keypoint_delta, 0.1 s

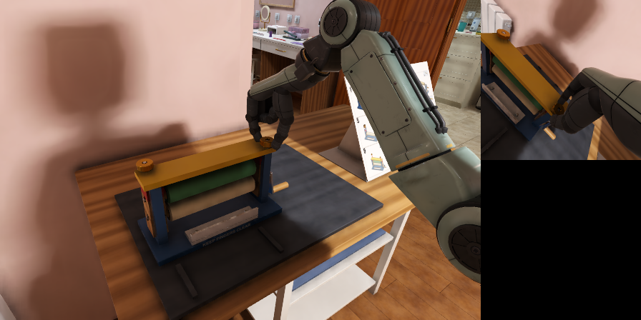R 64 278 564, 0 100 0, -74 0 67, 16, tips 21 32 149, 21 80 150, 8 54 83, -13 51 75. Base. Camera 474, 1 51 86, 100 -2 0

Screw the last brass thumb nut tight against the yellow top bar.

R500500500503500497496500503t491499500i508501500m500500500r500500500 B500500500
